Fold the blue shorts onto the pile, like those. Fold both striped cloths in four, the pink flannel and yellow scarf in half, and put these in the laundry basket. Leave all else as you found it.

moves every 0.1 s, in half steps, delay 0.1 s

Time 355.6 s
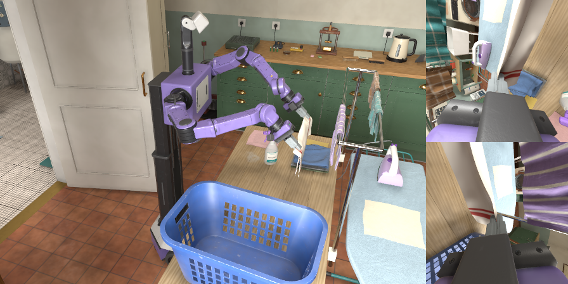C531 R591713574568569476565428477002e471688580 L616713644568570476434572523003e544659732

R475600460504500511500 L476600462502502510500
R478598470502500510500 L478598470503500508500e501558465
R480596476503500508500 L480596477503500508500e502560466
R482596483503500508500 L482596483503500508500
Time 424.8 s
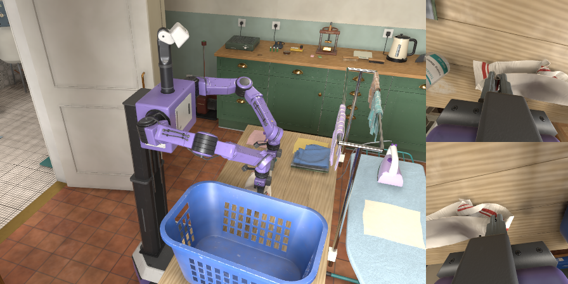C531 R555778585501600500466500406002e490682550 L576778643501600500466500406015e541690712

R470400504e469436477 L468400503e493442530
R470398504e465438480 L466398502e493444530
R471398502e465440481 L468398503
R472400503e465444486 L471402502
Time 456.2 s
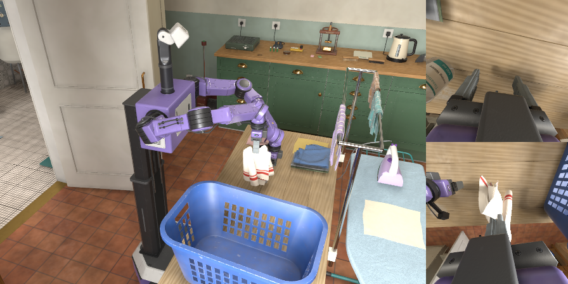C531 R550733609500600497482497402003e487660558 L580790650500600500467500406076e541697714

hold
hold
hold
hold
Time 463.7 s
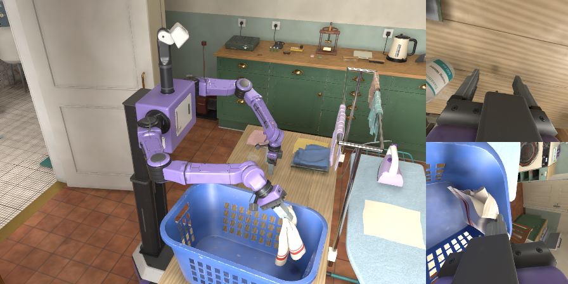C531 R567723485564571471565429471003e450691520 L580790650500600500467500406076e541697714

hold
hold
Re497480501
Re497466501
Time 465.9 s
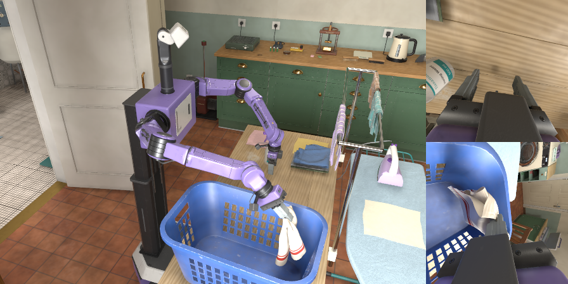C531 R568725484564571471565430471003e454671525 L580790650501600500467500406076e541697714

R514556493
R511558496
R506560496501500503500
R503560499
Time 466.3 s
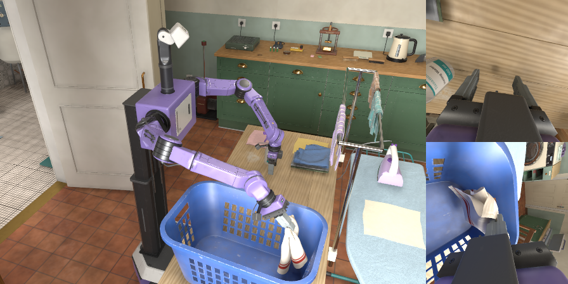C531 R570736483563572471566431470003e459675526 L580790650500600500467500406076e541697714

R502562501501500503500
R499568502503500503500
R497570503502500505500
R487568505504500506500
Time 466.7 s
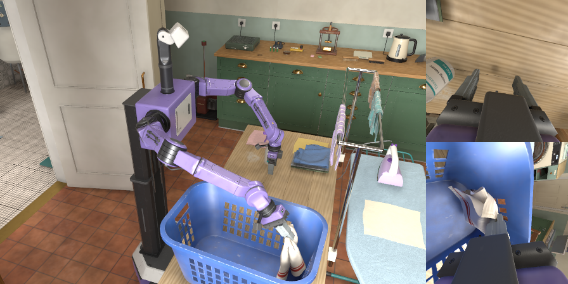C531 R570748483561574472567433469003e463680526 L580790650501600500467500406076e541697714

R479566508503500508500
R466562515505500509500e490516493
R455562521504500511500
R450558523504500511500
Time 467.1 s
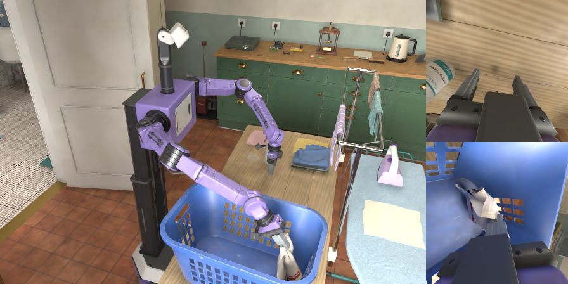C531 R566761485557578474571437467003e462683526 L580790650500600500467500406076e541697714

R449558525506500511500
R447556524505500513500
R447556524507500514500
R447554524507500514500
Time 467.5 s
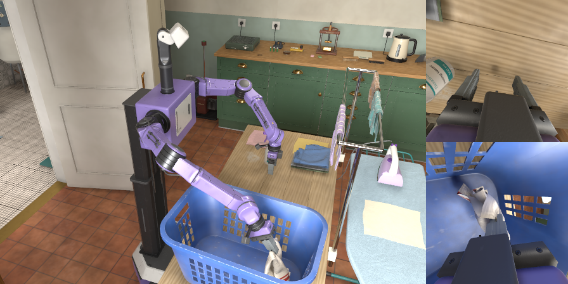C531 R558770489552582476575443466003e460683525 L580790650500600500467500406076e541697714

R449552525507500514500
R447552524505500513500
R452546522506500511500e484510492
R469532514e487510494
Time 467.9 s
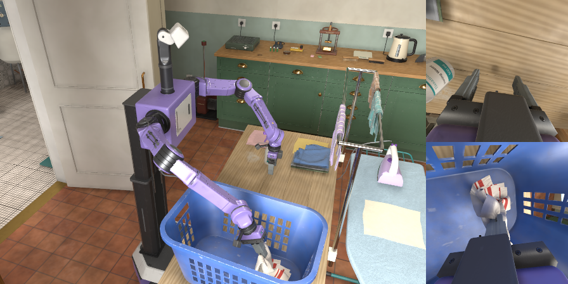C531 R547782494544588480580452463003e457683523 L580790650500600500467500406076e541697714

R486514507
R497504501501498503500
hold
hold
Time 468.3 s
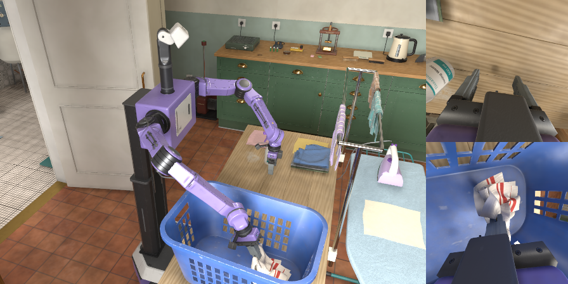C531 R544785495542589481581454463003e457685523 L580790650501600500467500406076e541697714

R499498502
hold
hold
hold
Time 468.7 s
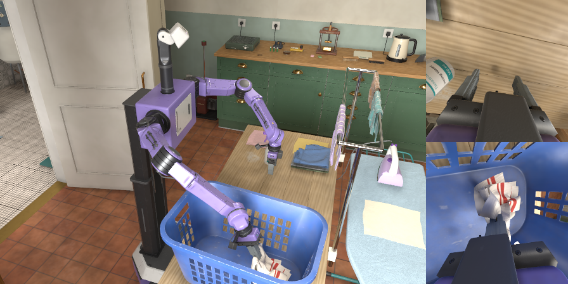C531 R544784495541589481581455463003e457684523 L580790650501600500467500406076e541697714

R487512505501500503500
R473526512503500508500
R456542519506500511500
R447550524507500514500
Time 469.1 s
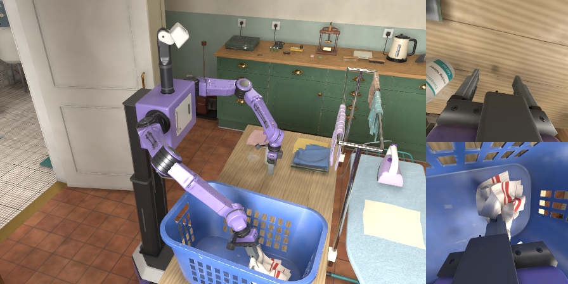C531 R540789497538591483583458462003e456685523 L580790650500600500467500406076e541697714

R441554528507500514500
R440552530506500516500
R445544528507500514500
R455534521506500511500
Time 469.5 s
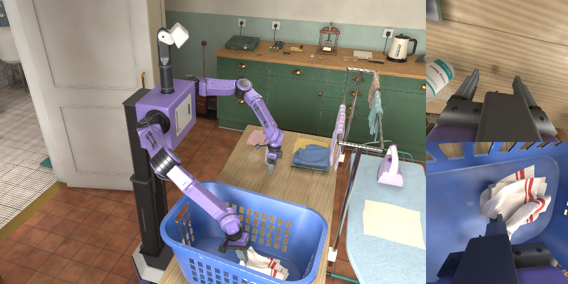C531 R530797501530594486586466461003e455686522 L580790650500600500467500406076e541697714

R473520512503500508500
R487510505
hold
hold
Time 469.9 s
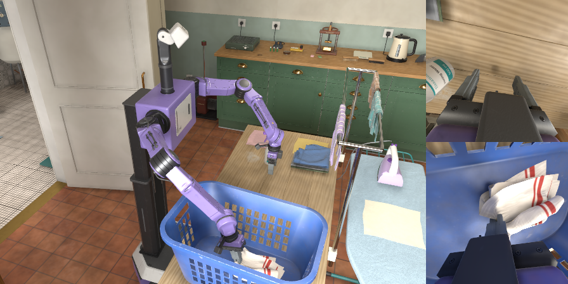C531 R525801504526596487587471460003e455686522 L580790650501600500467500406076e541697714

hold
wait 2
R500502500502500501517
hold
hold
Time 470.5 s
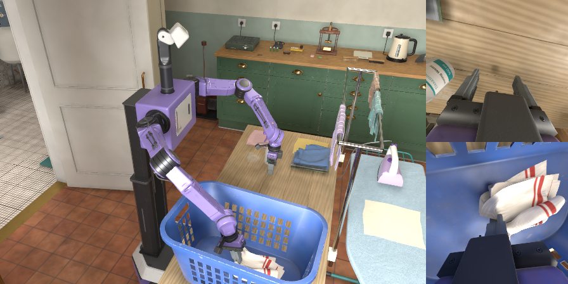C531 R525801504526596488587471460020e455687522 L580790650500600500467500406076e541697714

R502498501
R500498500500500500516
hold
hold
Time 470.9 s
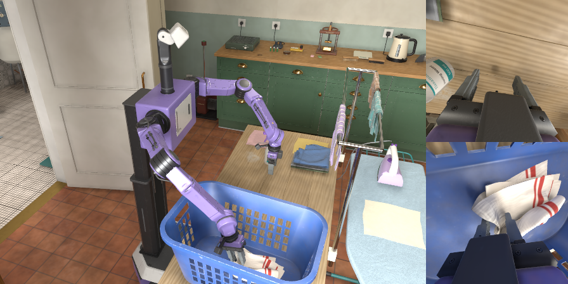C531 R525801504526596488587471460036e455687522 L580790650501600500467500406076e541697714

hold
R497494501e488498497
R489482504
R486464507
R487444505
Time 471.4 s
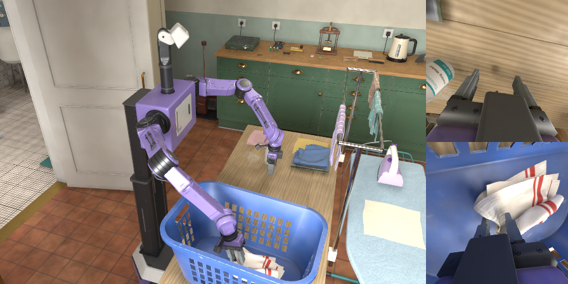C531 R524799504526596488587471460036e453686521 L580790650500600500467500406076e541697714

R499428497
R516420490
R532424484500500500500
R548434478
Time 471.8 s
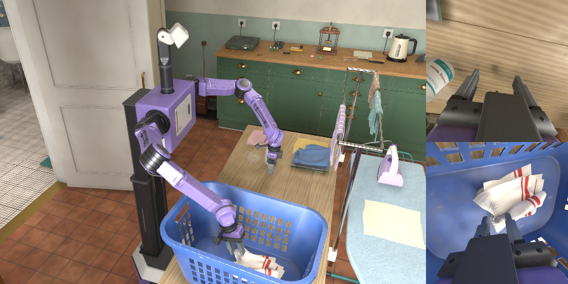C531 R525786503526596488587471460036e447680520 L580790650501600500467500406076e541697714

R554450474
R554468474e533506509
R540484481
R522494490
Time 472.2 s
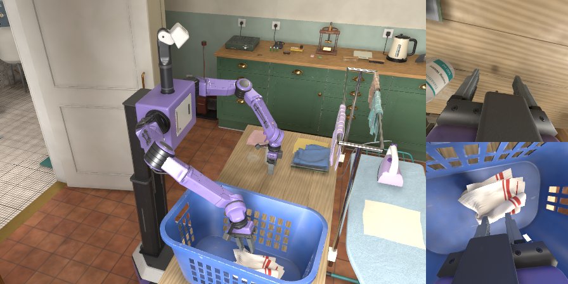C531 R535777498526596488587471460036e452679522 L580790650500600500467500406076e541697714

hold
hold
hold
hold
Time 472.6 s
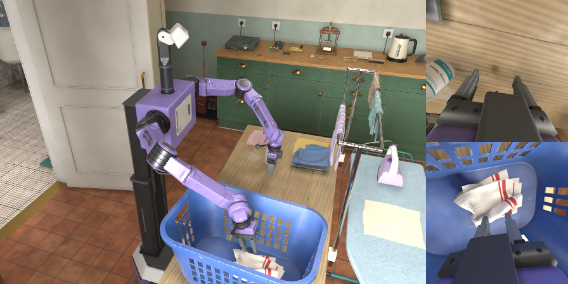C531 R536777498526596488587471460036e453679522 L580790650501600500467500406076e541697714

R503500497503510497503
R507500494507520494500
R508500493510528493500
R509502491511530494500
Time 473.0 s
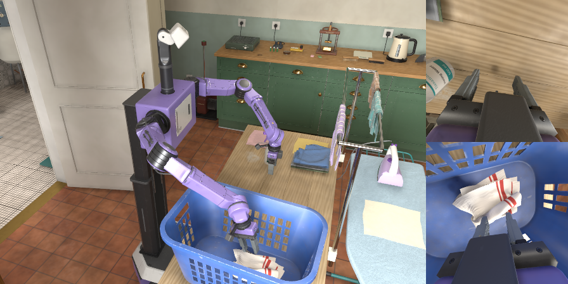C531 R537777497528595489582470450039e453680522 L580790650500600500467500406076e541697714

R510502492512530492500
R510502492512532492500
R512502492512534492500
R510504492512534492504
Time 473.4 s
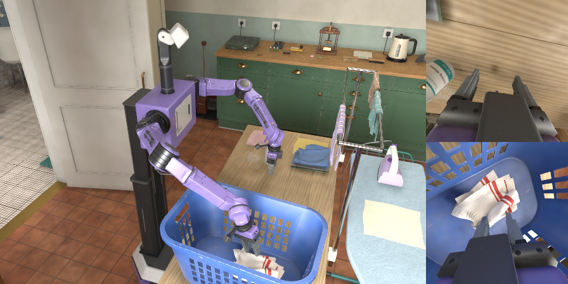C531 R539777495529595490570472435039e454680523 L580790650500600500467500406076e541697714

R512504492512536492500
R512504492513536491503
R512504492513538491500
R512506492513538491500
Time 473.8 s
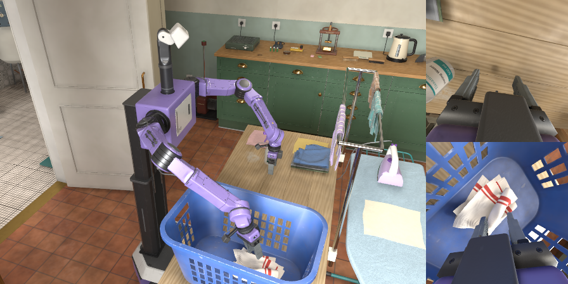C531 R541778494533594491548475416044e457681523 L580790650501600500467500406076e541697714

R514506493515540491500
R516506494514540489503e506510501
R515508496514540489500
R513508495512540488500
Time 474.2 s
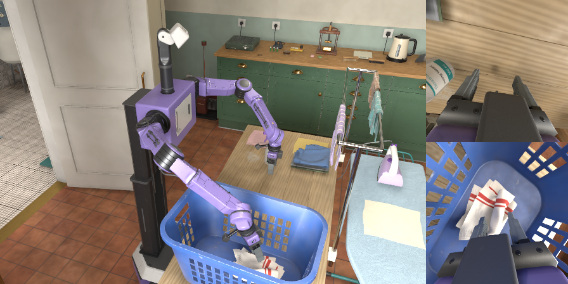C531 R544779493536593491527480406047e459682524 L580790650500600500467500406076e541697714

R513508495510540487500
R513508495510538487503
R513510495509536489500
R511512496509536489500
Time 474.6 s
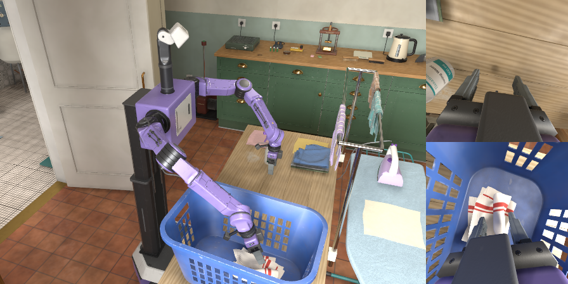C531 R546781492540591488500487401050e461682525 L580790650501600500467500406076e541697714

R512510497508534488500
R511510496508532488503
R511510496509530491500
R511512496509530491500
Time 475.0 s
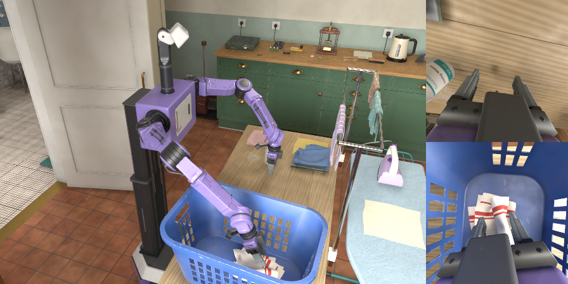C531 R549783491544588483475494403053e465682527 L580790650501600500467500406076e541697714

R511510496509530491500
R508510497506528492500
R507506499504518495500
hold
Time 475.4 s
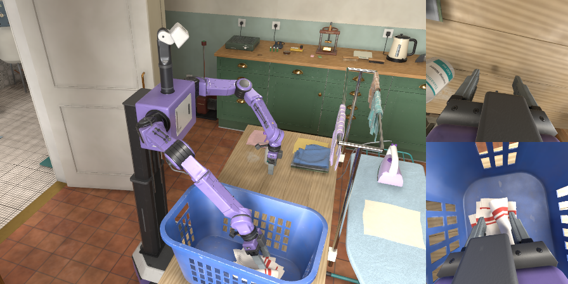C531 R551785490545587479459500409053e469682530 L580790650501600500467500406076e541697714

hold
hold
R509510495
R521518492
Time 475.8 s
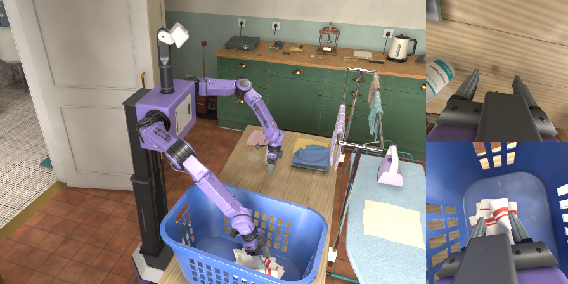C531 R551786490545587479458500409053e470683530 L580790650501600500467500406076e541697714

R532528488
R534534487
R532540488
R527544490499500497497
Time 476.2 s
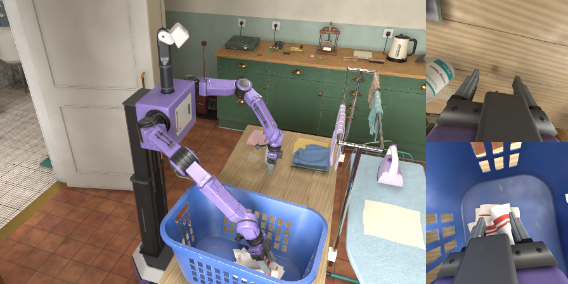C531 R557791488545587480459500409053e472691531 L580790650501600500467500406076e541697714

R519546493499500497497
R511544496
R505536498
R500526500
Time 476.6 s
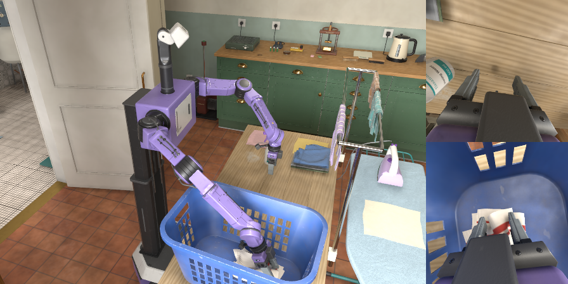C531 R560800487546587480459500409050e476706536 L580790650501600500467500406076e541697714

R498516499
R500510500
hold
hold
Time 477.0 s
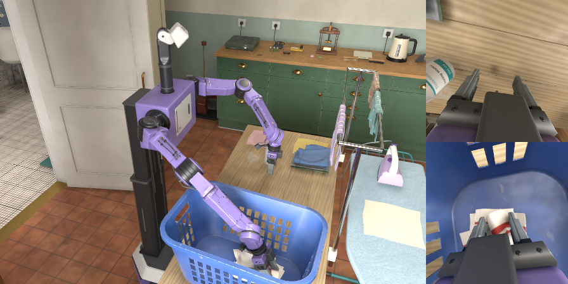C531 R560802487546586479458500409050e476708537 L580789651501600500467500406076e541697714

hold
hold
R500506500501500503506
R500504500
hold
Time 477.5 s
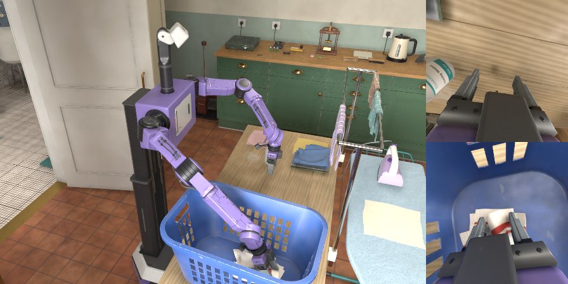C531 R560802487545587479458500409056e476708537 L580790650501600500467500406076e541697714

R499504502500500500500
R497504501500500500506
hold
R500504500500500500506
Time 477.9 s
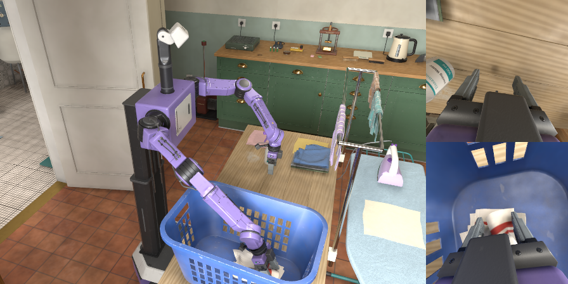C531 R560801487546587479458500409061e476708536 L580790650501600500467500406076e541697714

hold
R499504502500500500508
hold
R500504500499500502507
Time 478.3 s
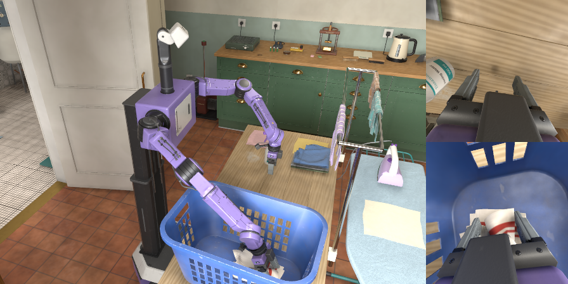C531 R560801487546586479458500409075e476708536 L580790650501600500467500406076e541697714

hold
R499504502499500502506
hold
R499504502500500500506
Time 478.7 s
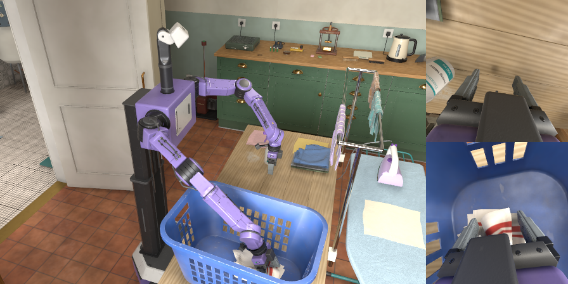C531 R560802487546586479458500409088e476708536 L580790650501600500467500406076e541697714

hold
hold
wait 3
R499498502
R497492501
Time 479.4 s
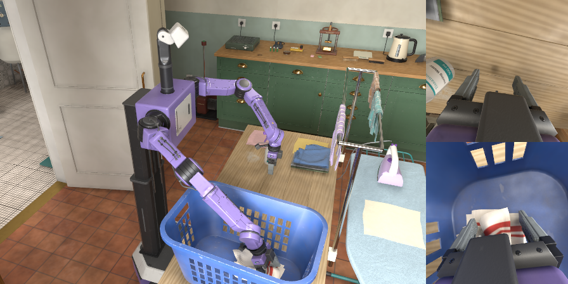C531 R560802487546586479458500409093e476707536 L580790650501600500467500406076e541697714

R495490502
R493490501499500502496
R488492497
R482496492
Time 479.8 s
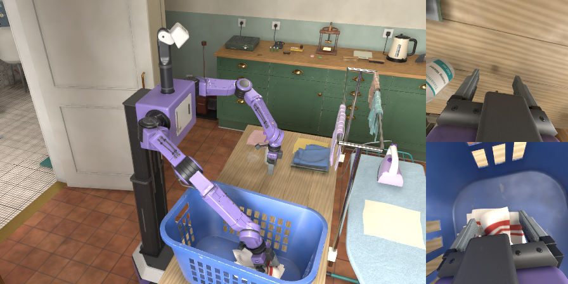C531 R559800487545587479458500409090e475704535 L580790650500600500467500406076e541697714

R477500483
R475502478500500500490
R475502473500500500490
R479502475500500500493
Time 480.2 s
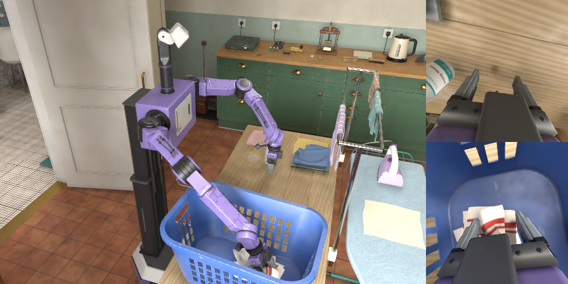C531 R555800484545587479458500409080e472703532 L580790650500600500467500406076e541697714

R479500473500500500495
R482500472500500500496
R482500472
R485500471500500500495
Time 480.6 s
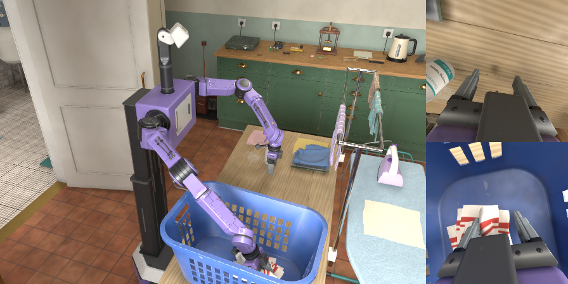C531 R551800479545587479458500409069e470705531 L580790650500600500467500406076e541697714

R486500474
R488500474500500500496
R489500477
R489500477500500500496
